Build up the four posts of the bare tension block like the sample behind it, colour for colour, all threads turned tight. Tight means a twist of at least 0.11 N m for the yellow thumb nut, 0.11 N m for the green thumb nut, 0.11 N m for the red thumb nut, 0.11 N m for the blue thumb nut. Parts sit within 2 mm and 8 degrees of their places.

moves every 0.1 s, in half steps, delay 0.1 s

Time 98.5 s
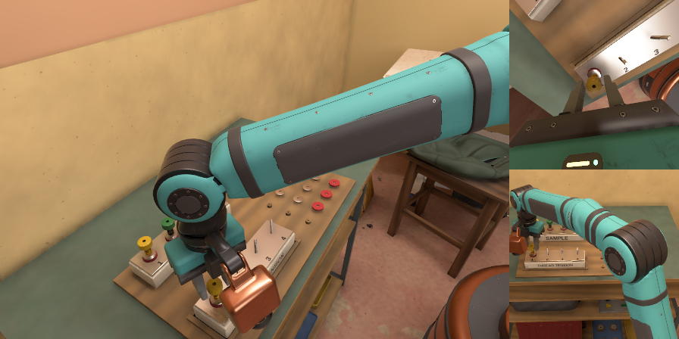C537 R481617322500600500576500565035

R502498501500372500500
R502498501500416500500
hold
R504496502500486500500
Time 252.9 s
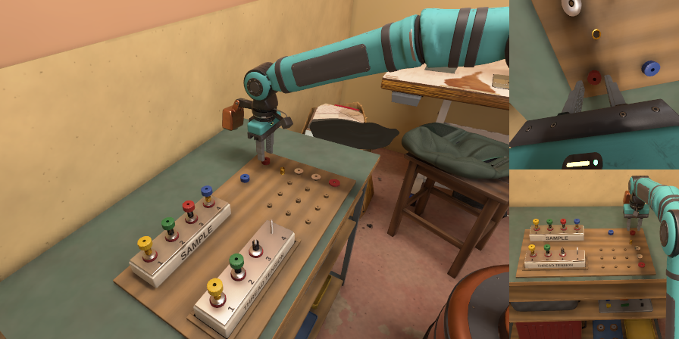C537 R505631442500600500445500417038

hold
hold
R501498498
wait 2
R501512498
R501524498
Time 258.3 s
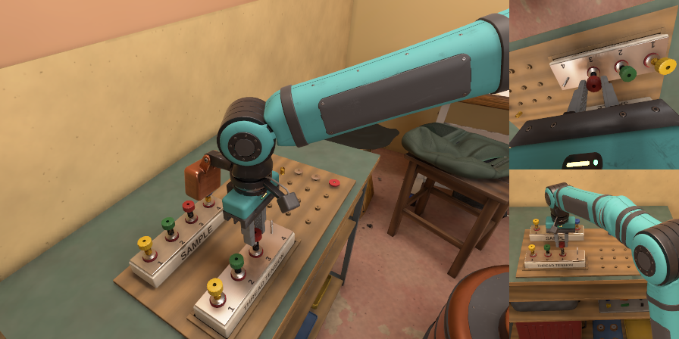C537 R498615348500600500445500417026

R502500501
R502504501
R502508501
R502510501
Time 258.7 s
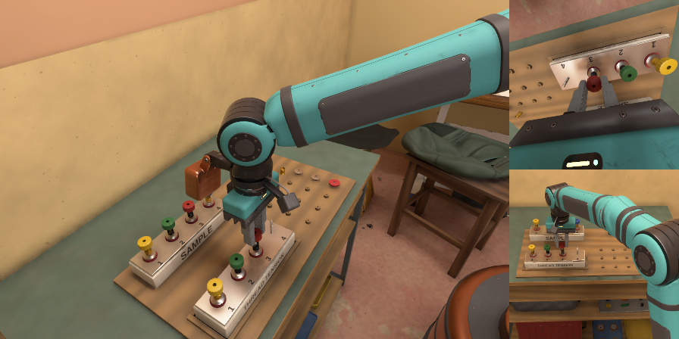C537 R498615348500600500445500417026

R502510501
R502506501
hold
hold
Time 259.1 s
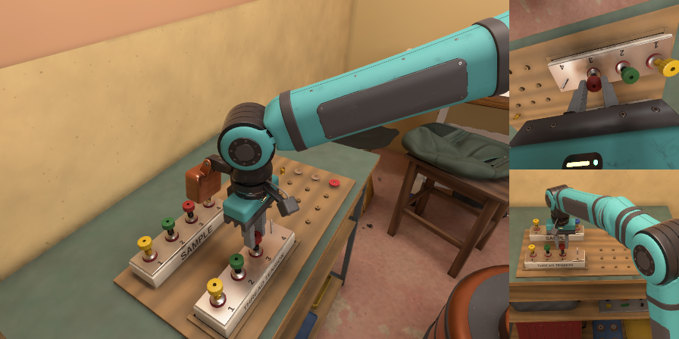C537 R498617348500600500445500417026

R502498501500544500500
R502498501500590500500
R502498501500630500500
R502498501500644500500
R502498501500648500500
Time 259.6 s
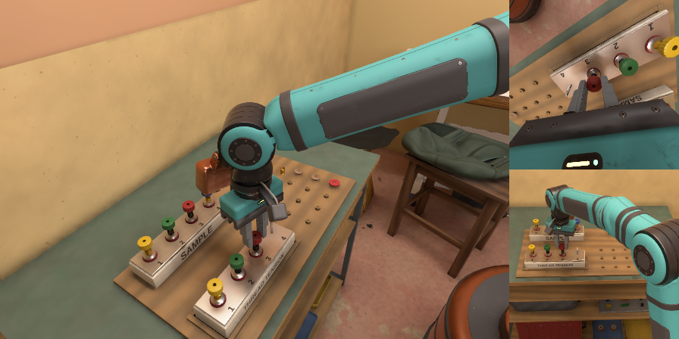C537 R498617348500600500425500434026

R502498501500648500500
R502498501500650500500
R502498501500650500500
R502498501500650500500
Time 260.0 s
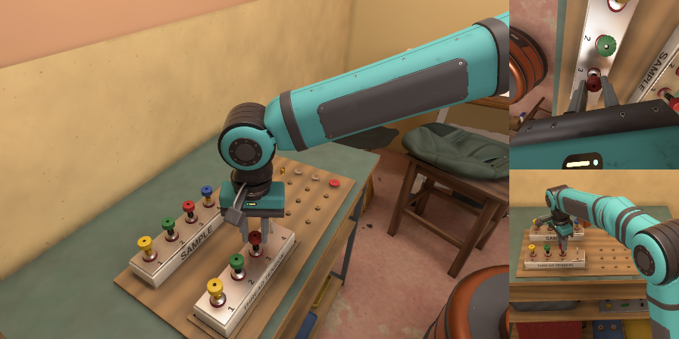C537 R498617348500600500402500517026

R502498501500648500500
R502498501500648500500
R502498501500642500500
R502498501500604500500
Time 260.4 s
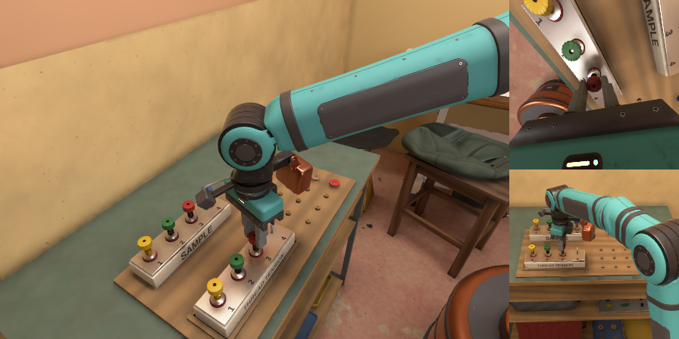C537 R498617348500600500445500583026

R502498501500560500500
hold
hold
hold
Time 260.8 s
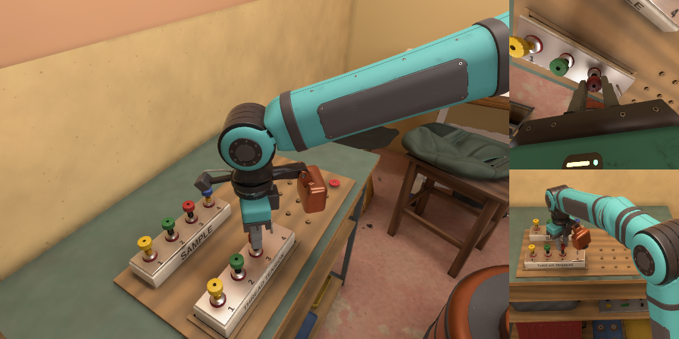C537 R498617348500600500487500599026

hold
R502498501499500502510
R502498501499500502509
hold
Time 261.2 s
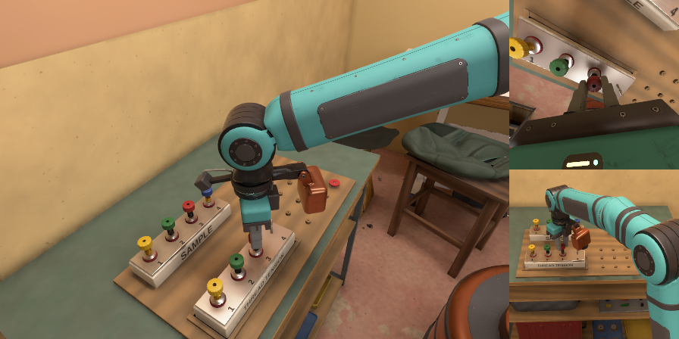C537 R498617348500600500488500599035

R502498501500500500500
R502498501500476500500
R502498501500432500500
R500496500500388500500
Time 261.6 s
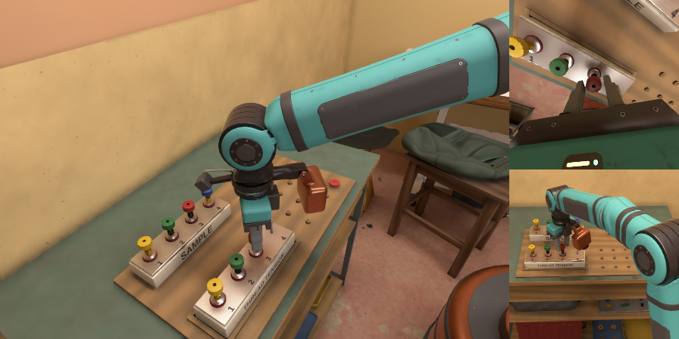C537 R498617348500600500483500599035

R502496501500360500500
R502496501502350501500
R502498501502346501500
R502498501502346501500
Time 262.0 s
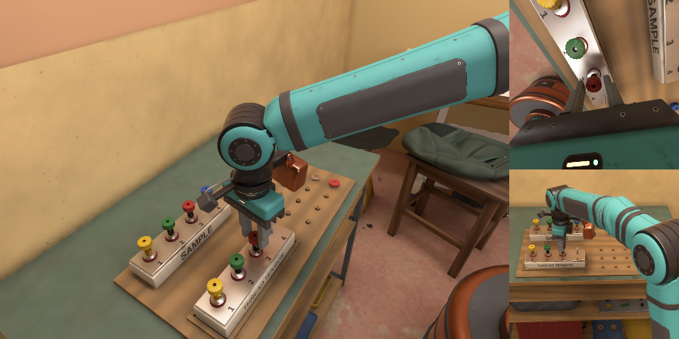C537 R498617348500600500429500570035

R502498501500346500500
R502496501500346500500
R502496501500346500500
R503496499499346502500
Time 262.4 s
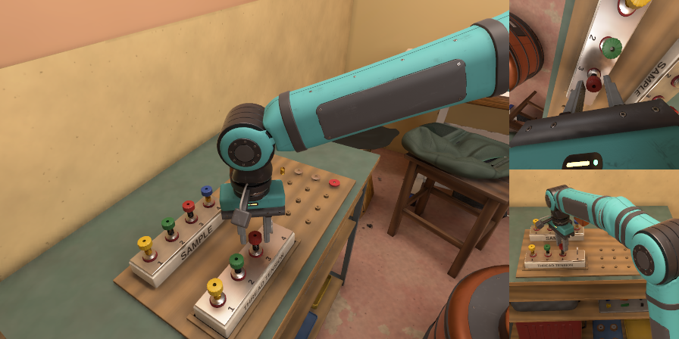C537 R498617348500600500401500483035

R503498499499346502500
R503498499499348502500
R502498501500348500500
R502496501500348500500
